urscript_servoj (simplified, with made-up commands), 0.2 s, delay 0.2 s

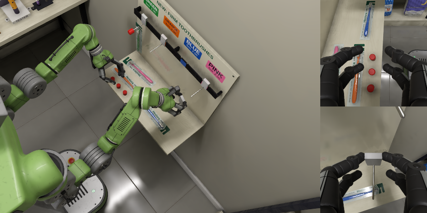R joints -7 -5 73 67 21 -112 142, 647 -197 260, 68 -18 -71, -26 -96 0, 25, tips 18 -21 147, 18 21 147, -18 31 147, -18 -31 146. L joints 11 -16 96 22 87 -122 41, 539 106 139, 13 -69 -72, -99 -7 -12, 36, tips 18 26 147, 18 -26 147, -18 -26 147, -18 26 147. Torso joints 741. Base. Camera 176 -468 1389, 32 24 -92, 76 -64 10
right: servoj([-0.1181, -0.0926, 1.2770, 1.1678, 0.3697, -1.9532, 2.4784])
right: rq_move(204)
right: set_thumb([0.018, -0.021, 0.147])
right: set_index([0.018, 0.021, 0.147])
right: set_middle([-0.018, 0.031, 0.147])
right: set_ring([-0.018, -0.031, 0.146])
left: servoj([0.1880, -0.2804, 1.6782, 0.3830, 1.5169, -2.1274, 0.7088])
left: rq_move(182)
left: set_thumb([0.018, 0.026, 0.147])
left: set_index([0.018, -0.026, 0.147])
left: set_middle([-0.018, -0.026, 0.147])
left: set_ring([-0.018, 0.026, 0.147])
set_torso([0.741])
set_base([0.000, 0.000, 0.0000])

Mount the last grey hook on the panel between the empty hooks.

right: servoj([-0.1689, 0.2273, 1.3211, 0.9441, 0.5213, -2.1459, 2.5209])
right: rq_move(233)
right: set_thumb([0.018, -0.012, 0.144])
right: set_index([0.018, 0.007, 0.142])
right: set_middle([-0.018, 0.032, 0.147])
left: servoj([0.1885, -0.2833, 1.6707, 0.3866, 1.5128, -2.1206, 0.6995])
left: rq_move(181)
set_torso([0.745])
